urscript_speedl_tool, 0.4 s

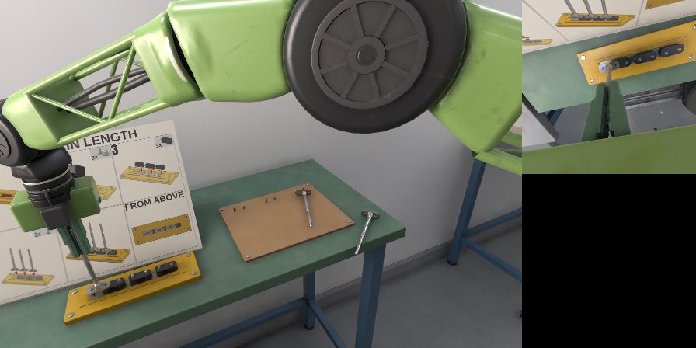R -347 366 425, -1 100 2, 93 0 38, 5. Base. Camera 1299, -4 47 88, 100 8 0

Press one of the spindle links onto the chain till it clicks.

speedl(in_tool([0.000, 0.000, -0.030, 0.00, -0.01, 0.00]), a=5)
rq_move(202)
set_base([0.000, 0.000, 0.000])
